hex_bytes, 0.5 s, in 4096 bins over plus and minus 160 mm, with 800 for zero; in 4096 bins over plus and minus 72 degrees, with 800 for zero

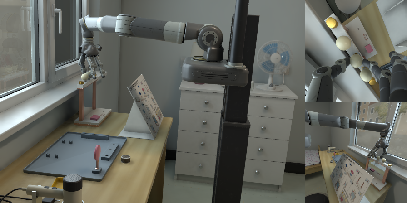R -354 378 2073, 0 100 0, 74 0 -68, 33, tips 0 -29 175, 30 102 173, 0 28 178, -30 98 175. Base. Camera 653, 1 25 97, 100 -5 0

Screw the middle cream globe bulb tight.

7FA8008067FF7FDA63E1F8008008008007DC8088008008008007E680B800800800
